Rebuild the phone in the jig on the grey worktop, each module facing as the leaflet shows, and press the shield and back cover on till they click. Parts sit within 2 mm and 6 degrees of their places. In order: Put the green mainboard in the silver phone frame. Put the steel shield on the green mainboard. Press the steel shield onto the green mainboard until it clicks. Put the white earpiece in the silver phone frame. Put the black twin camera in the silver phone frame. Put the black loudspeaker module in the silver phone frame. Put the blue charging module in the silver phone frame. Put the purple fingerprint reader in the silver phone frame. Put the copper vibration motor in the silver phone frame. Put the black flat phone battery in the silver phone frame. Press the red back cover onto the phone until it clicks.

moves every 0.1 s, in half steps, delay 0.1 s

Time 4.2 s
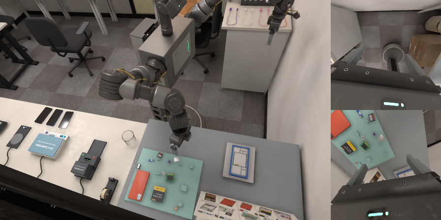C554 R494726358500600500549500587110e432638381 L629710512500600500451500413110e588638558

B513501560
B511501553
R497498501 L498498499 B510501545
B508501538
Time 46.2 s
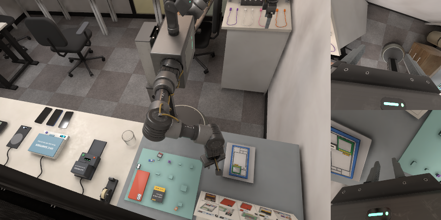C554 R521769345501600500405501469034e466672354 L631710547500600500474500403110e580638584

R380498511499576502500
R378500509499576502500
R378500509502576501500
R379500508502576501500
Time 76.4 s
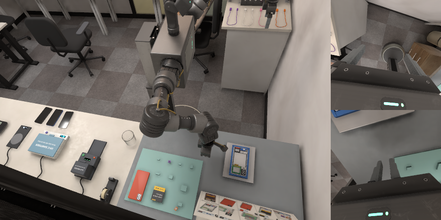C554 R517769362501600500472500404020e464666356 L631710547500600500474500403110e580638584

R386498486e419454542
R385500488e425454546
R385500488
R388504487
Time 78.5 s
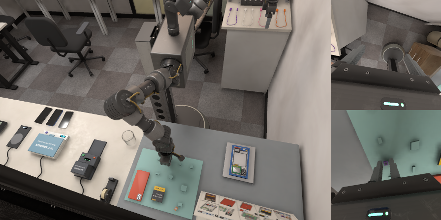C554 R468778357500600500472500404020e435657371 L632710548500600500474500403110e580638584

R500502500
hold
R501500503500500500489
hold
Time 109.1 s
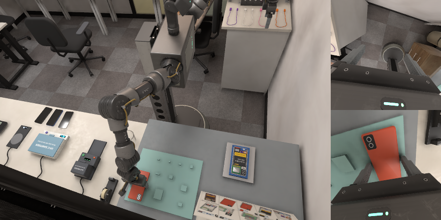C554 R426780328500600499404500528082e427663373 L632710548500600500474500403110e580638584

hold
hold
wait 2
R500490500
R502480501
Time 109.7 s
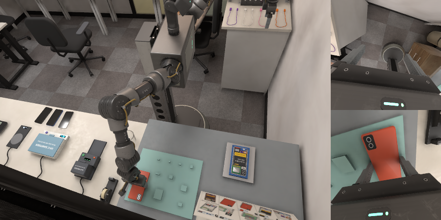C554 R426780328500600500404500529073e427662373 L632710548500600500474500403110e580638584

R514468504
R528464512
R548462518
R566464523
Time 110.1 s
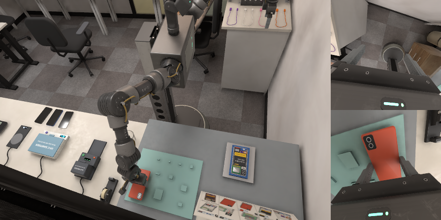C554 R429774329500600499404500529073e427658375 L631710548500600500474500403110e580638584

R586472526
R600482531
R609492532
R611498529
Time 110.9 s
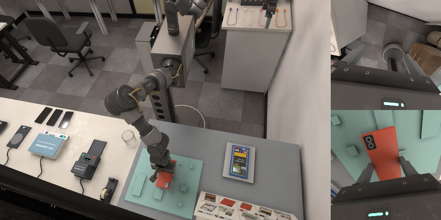C554 R467768339499600499404500529073e438653372 L632710548500600500474500403110e580638584

R612500520
R613500518
R613500518
R611500517
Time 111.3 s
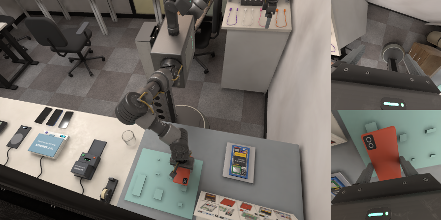C554 R493768343499600499404500529073e451660362 L632710548500600500474500403110e580638584

R613500515
R613500515
R613498515
R614498514e602506489
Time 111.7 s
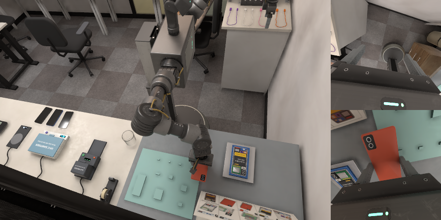C554 R512769346499600500404499529073e461667356 L631710548500600500474500403110e580638584

R617498516501500498500e614484502
R616498518e618476514
R618498519
R613498518
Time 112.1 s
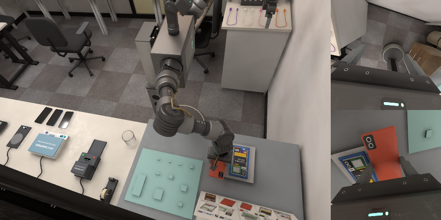C554 R535769348499600500405499530073e484666356 L632710547500600500474500403110e580638584

R601504518
R584508515
R563512511
R543512507
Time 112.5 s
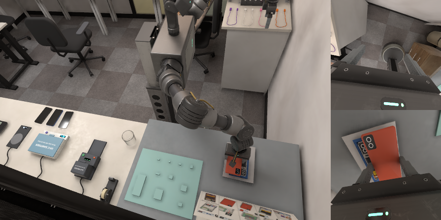C554 R557770352499600500404499529073e507665361 L632710548500600500474500403110e580638584

R524514504
R509512501
R501508498
hold
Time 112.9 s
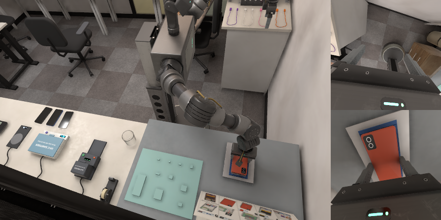C554 R561773352499600500404499529073e511667362 L632710548500600500474500403110e580638584

hold
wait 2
R500504500
R500508500
R500510500
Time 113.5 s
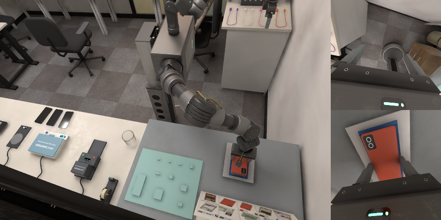C554 R561773352500600500404500529073e511667362 L632710548500600500474500403110e580638584

R500510500
hold
R499504502
R499506502
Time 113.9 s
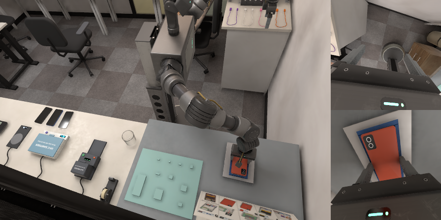C554 R561775352500600500404500529073e511668362 L632710548500600500474500403110e580638584

R499512502
R498518499
R498524499
R498530499
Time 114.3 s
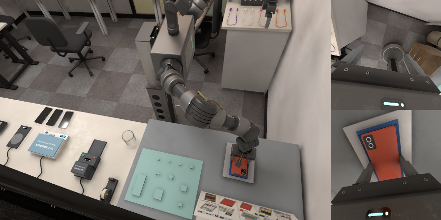C554 R561776352500600499404500529073e512668362 L631710548500600500474500403110e580638584

R498534499
hold
hold
R497522501
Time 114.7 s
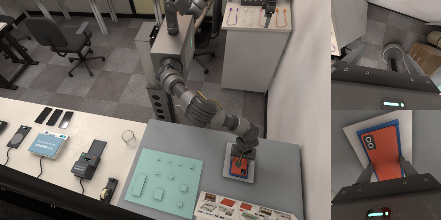C554 R561776352500600499404501529073e512669362 L631710548500600500474500403110e580638584

R497512501
R497506501
R497504501
hold
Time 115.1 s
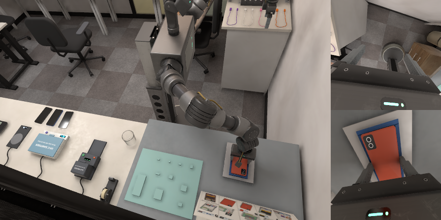C554 R561776352500600499404500529073e511668362 L631710548500600500474500403110e580638584

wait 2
R500502500
R500500500502500501510
R500500500502500501508
hold
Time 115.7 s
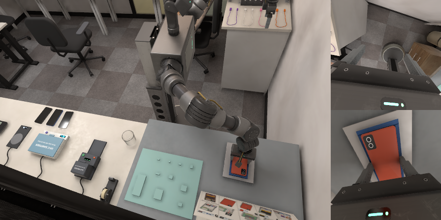C554 R561776352500600499404500529073e511668362 L632710548500600500474500403110e580638584

hold
hold
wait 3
R499490502
R499478502
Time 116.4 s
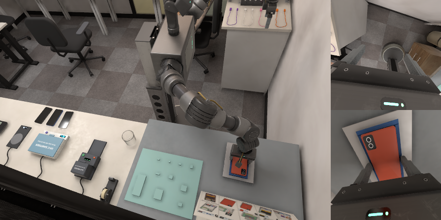C554 R561776352500600500404500529081e512668362 L632710548500600500474500403110e580638584

R497464505
R494454508500500500529
R491442513
R489432517
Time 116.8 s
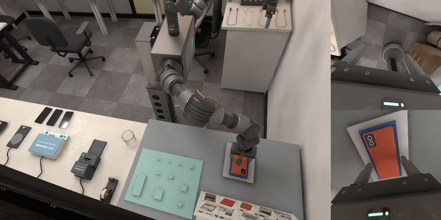C554 R561768353500600500404500529088e508663363 L632710548500600500474500403110e580638584

R487426523
R485426526
R483436525
R485446522
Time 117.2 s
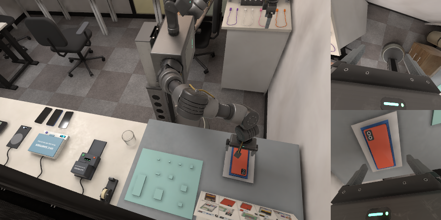C554 R558755357500600500404500529110e503656365 L632710548500600500474500403110e580638584

R490460515
R493472510
R497486505
R499494502
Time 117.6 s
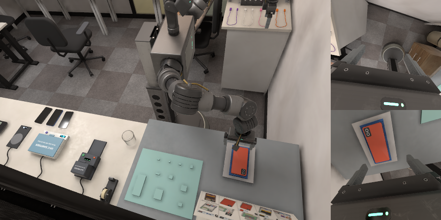C554 R556747361500600500404500529110e499651367 L632710548500600500474500403110e580638584

hold
hold
hold
hold
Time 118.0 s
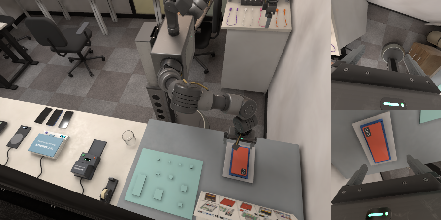C554 R556746361500600500404500529110e498650367 L632710548500600500474500403110e580638584

hold
hold
hold
hold
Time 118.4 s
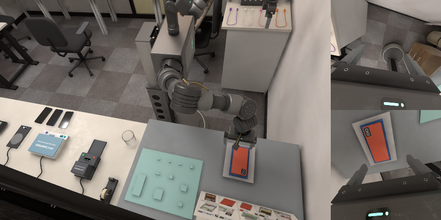C554 R556746361500600500404500529110e499650367 L632710548500600500474500403110e580638584

done
